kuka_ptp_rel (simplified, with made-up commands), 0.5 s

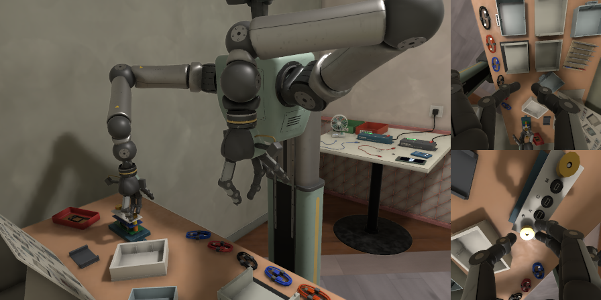R joints 99 41 -125 111 -61 -4 -63, 464 -225 99, 0 -1 -100, -76 -64 1, 32, tips 0 -25 145, 23 23 147, 0 24 147, -23 103 129. L joints 144 60 -131 127 -82 24 -30, 415 324 345, 1 1 -100, 100 0 1, 18, tips 0 18 145, 23 -103 129, 0 -17 147, -23 -103 129. Torso joints 811. Base. Camera 814 805 645, -57 -76 -30, -79 61 -5

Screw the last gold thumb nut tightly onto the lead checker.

R: PTP_REL {A1 -0.37, A2 0.66, A3 -0.56, A4 -0.25, A5 0.66, A6 0.00, A7 -56.40}
R: GRIP(32.0)
L: PTP_REL {A1 -0.07, A2 0.00, A3 -0.03, A4 -0.05, A5 0.04, A6 -0.06, A7 -0.04}
L: GRIP(18.3)
